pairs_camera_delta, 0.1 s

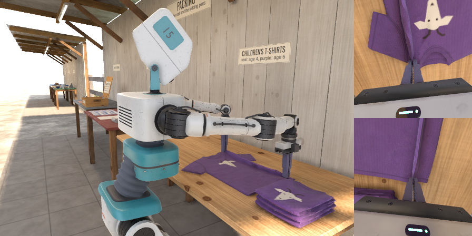R 520 268 1153, 1 98 18, 87 -10 49, 4. L 298 201 1534, 1 98 19, -87 10 -49, 4. Base. Camera 506, 0 -98 -18

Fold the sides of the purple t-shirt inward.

R: position x=-2 y=-23 z=-3 rotation rx=+0.6 ry=+0.1 rz=-0.8 grip=-1 | L: position x=-2 y=-23 z=-4 rotation rx=+0.2 ry=+0.1 rz=-0.7 grip=-2 | base forward=+0 left=+0 turn_left=+0.0
